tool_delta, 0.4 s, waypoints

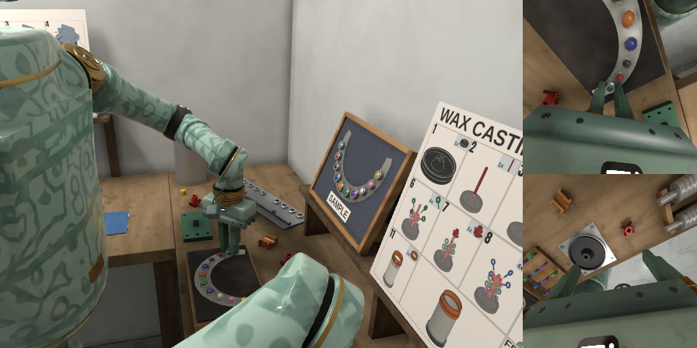R 35 432 252, 0 100 0, -6 0 -100, 110. L -67 523 802, -1 100 -1, -86 0 51, 17. Base. Camera 1394, 0 39 92, 100 -1 0

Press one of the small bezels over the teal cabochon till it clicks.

R501500500 L500499508499499499483 B500500499
